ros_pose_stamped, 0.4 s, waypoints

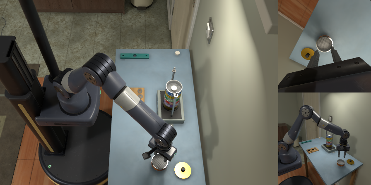R 488 -306 100, 1 0 -100, -80 59 0, 40. Base. Camera 390 -737 1284, 0 54 -84, 100 1 1
pose: {position: {x: 0.4880, y: -0.3064, z: 0.1003}, orientation: {x: -0.450, y: 0.893, z: -0.001, w: 0.003}}
gripper: {position: 0.0399}
base: {forward: 0.0000, left: 0.0000, turn_left: 0.000}

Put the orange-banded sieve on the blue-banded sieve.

pose: {position: {x: 0.4873, y: -0.3064, z: 0.0809}, orientation: {x: -0.450, y: 0.893, z: -0.001, w: 0.003}}
gripper: {position: 0.0885}
